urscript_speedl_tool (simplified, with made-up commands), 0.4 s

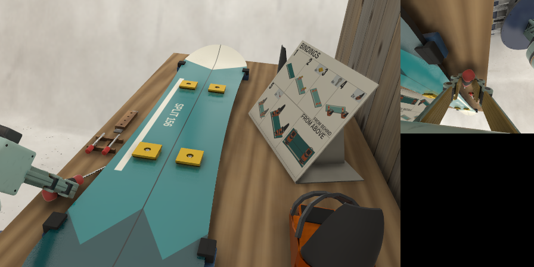R -271 482 655, 32 70 64, -90 1 44, 32. Base. Camera 483, 3 46 89, 100 -7 0

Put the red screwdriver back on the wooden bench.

speedl(in_tool([0.007, -0.007, 0.013, 0.07, 0.02, 0.09]), a=5)
rq_move(221)
set_base([0.000, 0.000, 0.000])
